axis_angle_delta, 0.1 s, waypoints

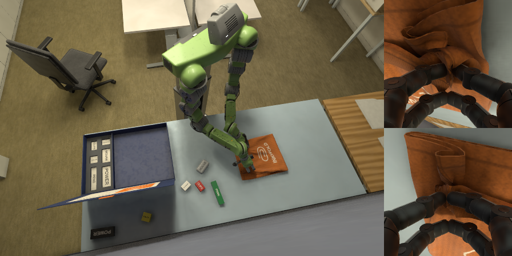R 576 -100 42, 52 15 -84, -79 45 -41, 0, tips 18 -9 144, 18 7 143, -18 5 142, -18 -5 142. L 445 2 47, 54 28 -79, -70 68 -23, 1, tips 19 10 144, 18 -7 144, -18 -5 143, -18 5 143. Base. Camera 535 -662 1459, -29 30 -91, 68 73 2

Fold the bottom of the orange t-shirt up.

right position: -0.2 -0.2 -0.3; rotation: 0.01 0.99 0.16 0.4; thumb: 0.0 2.4 -1.4; index: 0.0 -3.2 -2.1; middle: 0.0 -3.0 -1.9; ring: 0.0 3.0 -2.0
left position: -0.2 -0.3 -0.3; rotation: -0.77 0.62 0.17 0.5; gripper: 0.0; thumb: 0.0 -2.5 -1.5; index: 0.0 3.4 -2.3; middle: 0.0 3.2 -2.2; ring: 0.0 -3.2 -2.3
base: 0.0 0.0 0.0
